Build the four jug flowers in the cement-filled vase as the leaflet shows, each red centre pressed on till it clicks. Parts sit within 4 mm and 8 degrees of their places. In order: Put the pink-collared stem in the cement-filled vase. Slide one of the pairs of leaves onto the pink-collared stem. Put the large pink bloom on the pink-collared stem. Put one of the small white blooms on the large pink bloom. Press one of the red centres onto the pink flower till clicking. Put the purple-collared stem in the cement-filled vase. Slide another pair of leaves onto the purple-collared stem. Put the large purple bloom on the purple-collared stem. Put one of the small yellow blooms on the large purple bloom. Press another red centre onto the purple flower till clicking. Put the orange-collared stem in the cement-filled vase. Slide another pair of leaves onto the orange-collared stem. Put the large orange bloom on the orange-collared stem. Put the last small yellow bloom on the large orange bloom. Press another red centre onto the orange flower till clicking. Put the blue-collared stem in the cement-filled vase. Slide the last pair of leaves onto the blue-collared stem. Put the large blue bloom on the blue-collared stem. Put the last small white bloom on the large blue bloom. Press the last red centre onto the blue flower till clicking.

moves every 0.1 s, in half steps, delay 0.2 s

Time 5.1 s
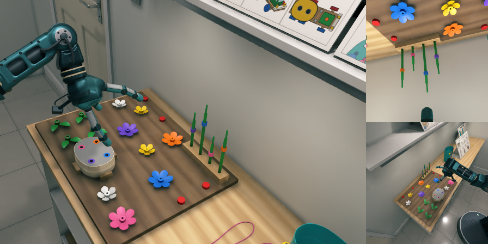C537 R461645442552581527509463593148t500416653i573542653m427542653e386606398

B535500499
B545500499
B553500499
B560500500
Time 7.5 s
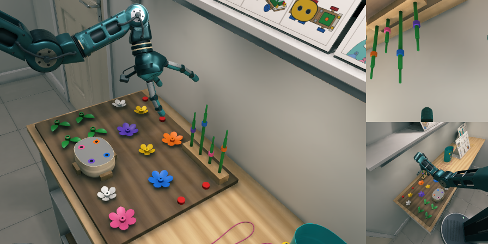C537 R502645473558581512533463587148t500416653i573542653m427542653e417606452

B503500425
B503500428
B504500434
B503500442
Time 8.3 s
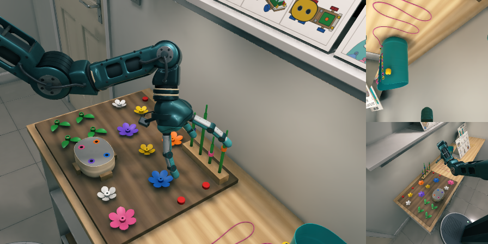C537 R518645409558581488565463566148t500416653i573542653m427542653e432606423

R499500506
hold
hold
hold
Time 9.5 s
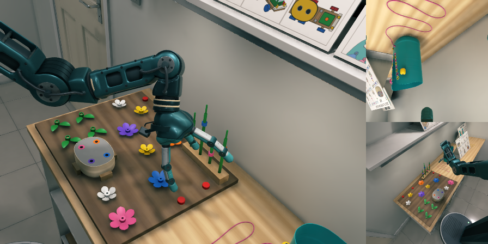C537 R518648401557581485568463563148t500416653i573542653m427542653e433609420

R500548500e500542500
R500542500e500540500
R500538500e500540500
R500540500e500540500
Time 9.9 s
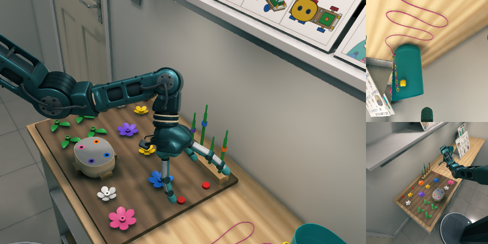C537 R519659401557581485569463563148t500416653i573542653m427542653e433618420

R500540500e500540500
R500540500e500540500
R500538500e500540500
R500538500e500540500
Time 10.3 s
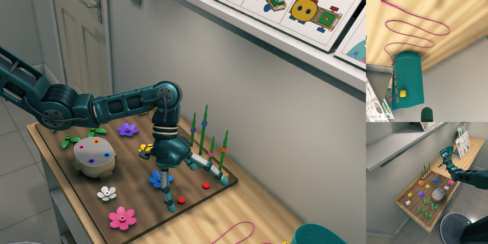C537 R519666401557581485568463563148t500416653i573542653m427542653e433627420

R500540500e500540500
R500540500e500540500
R500538500e500540500
R500538500e500540500
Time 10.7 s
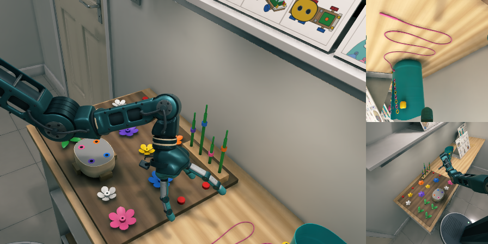C537 R519676401557581485568463563148t500416653i573542653m427542653e433635420

R500540500e500540500
R498536501e500540500
R498524501e503536500
R500512500e503520500
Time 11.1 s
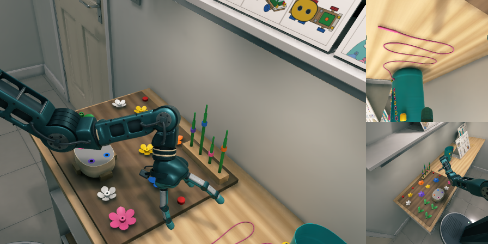C537 R519684401557581485568463563148t500416653i573542653m427542653e433644420

hold
R500500500
hold
hold
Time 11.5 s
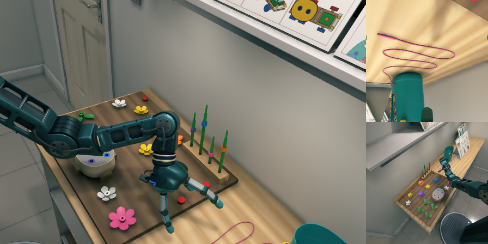C537 R519688401557581485568463563148t500416653i573542653m427542653e433649420

R511486512503504500500t500501500i499500500m501500500
R524472522508510501500t500507500i494497500m506497500
R537456532523526498500t500512500i490494500m510494500
R543450537538544497500t500511500i490494500m510494500
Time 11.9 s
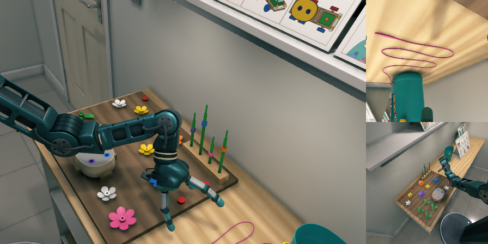C537 R520686403557581485570462561148t500417653i572542653m428542653e434648420

R541450534546556495500t500508500i491495500m509495500
R533456530551560494500t500505500i491495500m509495500
R529460528552560493500t500505500i491495500m509495500
R527460530552560493500t500506500i491495500m509495500
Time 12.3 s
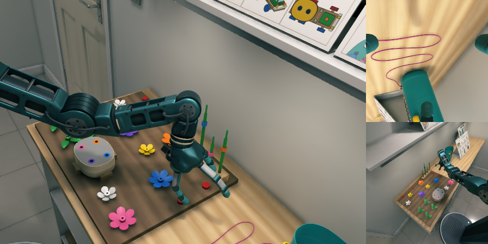C537 R528677410555583489581449529124t500429653i561535653m439535653e445631420

R525460529554562495500t500507500i491495500m509495500
R523460530553562497500t500508500i490494500m510494500
R523460530553560500500t500508500i490494500m510494500
R521460532554560505500t500508500i490494498m510494498
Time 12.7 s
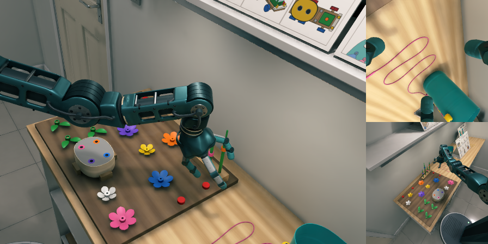C537 R534667417555583496576448462100t500438653i549528653m451528653e450619416

R518460534552562509500t500508499i490494492m510494492
R517458535548562511500t500508500i490494488m510494488
R514458535548564514500t500510498i489494486m511494486
R509460536548564517500t500512493i490494491m510494491
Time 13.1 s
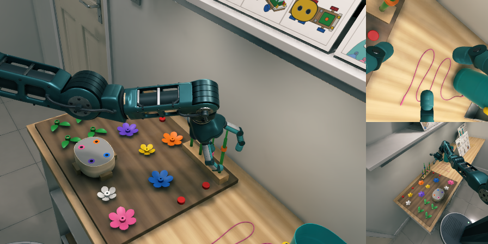C537 R538660424551586502554470421076t500447653i537521650m463521650e452611413

R506460538543564520500t500512489i491495495m509495495
R503462538541564524500t500512487i492495499m508495499
R501462537537566529500t500511491i495497500m505497500
R496464538534566532500t500509495i496497500m504497500
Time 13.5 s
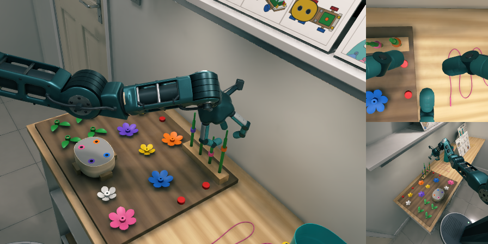C537 R540650433541591510505509400044t500463644i523513637m477513637e452611413

R495462539531568531500t500506498i496497500m504497500
R491464542527568532500t500505500
R489462551525568534500t500504500
R486466561521564532500t500506500
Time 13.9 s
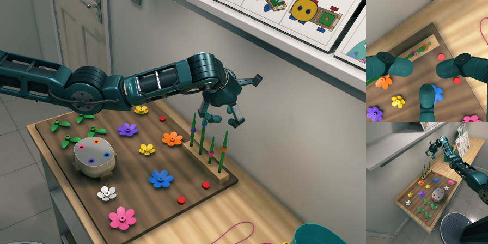C537 R539643440527595516459526413029t500474637i518510637m482510637e452610417

R484500562514548522500t500505500
R487538555507528512500t500501499i498499499m502499499
R490554533t500502498i495497497m505497497
R497542510t500501500i501500500m499500500
